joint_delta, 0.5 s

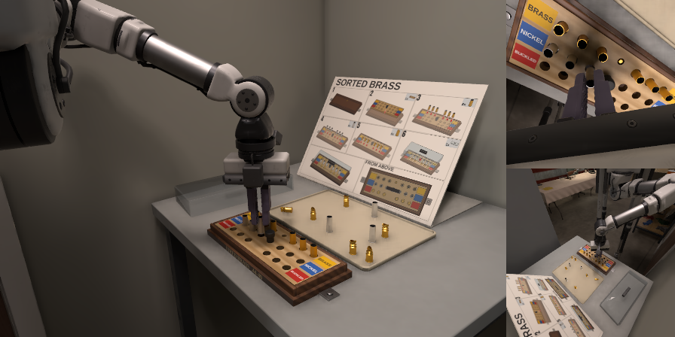R joints -52 108 110 128 87 63 -91, 614 -41 63, 0 0 -100, 34 -94 0, 10. Torso joints 666. Base. Camera 73 -390 374, 79 52 -32, 53 -84 -6

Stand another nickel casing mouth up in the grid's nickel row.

R503495508498508497497496 B500500500
